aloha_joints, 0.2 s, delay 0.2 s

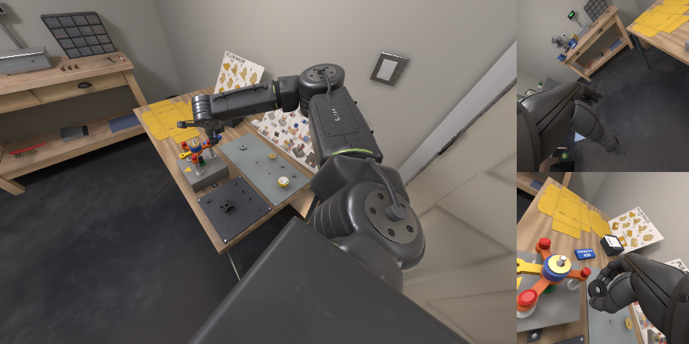R joints 103 56 -114 99 56 -74 96, 586 -339 180, 5 1 -100, 73 -69 3, 29, tips 13 18 104, 20 59 106, 5 59 105, -8 36 47, -18 35 42. L joints 136 54 -119 118 84 -68 64, 502 201 342, 0 0 -100, -100 0 0, 81, tips 13 10 103, 18 -89 104, 3 -90 105, -11 -90 102, -24 -88 86. Torso joints 733. Base. Head -48 49. Camera 106 -59 593, 44 -49 -75, -74 -67 0
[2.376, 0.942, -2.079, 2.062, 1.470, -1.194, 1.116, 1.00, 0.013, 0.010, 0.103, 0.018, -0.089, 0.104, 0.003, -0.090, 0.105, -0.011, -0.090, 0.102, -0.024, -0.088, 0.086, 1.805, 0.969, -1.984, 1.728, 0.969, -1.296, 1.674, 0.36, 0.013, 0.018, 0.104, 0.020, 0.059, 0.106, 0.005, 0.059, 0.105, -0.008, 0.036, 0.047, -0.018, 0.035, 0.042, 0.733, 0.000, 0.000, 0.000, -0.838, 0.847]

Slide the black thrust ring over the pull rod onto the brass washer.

[2.376, 0.943, -2.079, 2.064, 1.470, -1.194, 1.118, 1.00, 0.013, 0.010, 0.103, 0.018, -0.089, 0.104, 0.003, -0.090, 0.105, -0.011, -0.090, 0.102, -0.024, -0.088, 0.086, 1.811, 0.740, -1.968, 1.471, 1.112, -1.231, 1.484, 0.18, 0.014, 0.033, 0.101, 0.019, 0.051, 0.104, 0.005, 0.052, 0.103, -0.008, 0.035, 0.047, -0.018, 0.034, 0.043, 0.734, 0.000, 0.000, 0.000, -0.837, 0.846]
